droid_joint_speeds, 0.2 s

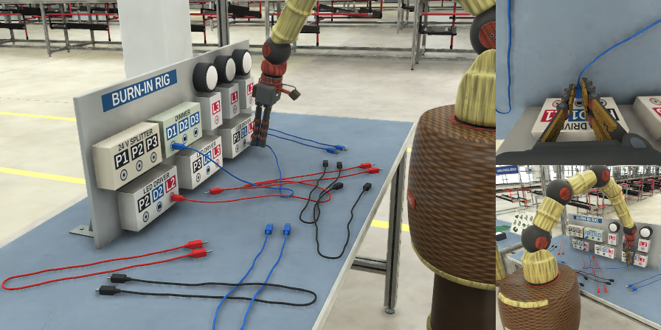R joints 42 35 29 83 10 22 -29, 539 -439 52, 19 -9 -98, 38 92 -1, 14. Torso joints 274. Camera 572 1162 558, 1 -94 -35, -100 1 -4

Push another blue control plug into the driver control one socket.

[-0.02, 0.04, -0.02, -0.05, -0.02, 0.04, 0.04, 1.00, 0.000]
